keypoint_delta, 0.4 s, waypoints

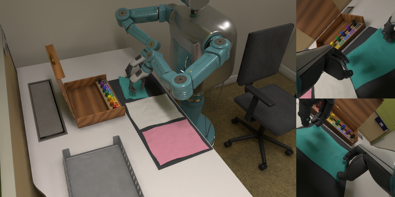R -34 920 1295, -6 100 -2, -95 -6 -31, 47, tips 15 16 124, 21 78 126, 4 77 125. L -11 898 1132, 12 99 9, 92 -14 36, 26, tips 15 -26 124, 21 -67 125, 4 -67 126. Base. Camera 955, 3 65 76, 100 -5 0

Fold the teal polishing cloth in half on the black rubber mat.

R504507500499501499490497498t500500500m500500500 Lt500500500i500500500m500500499
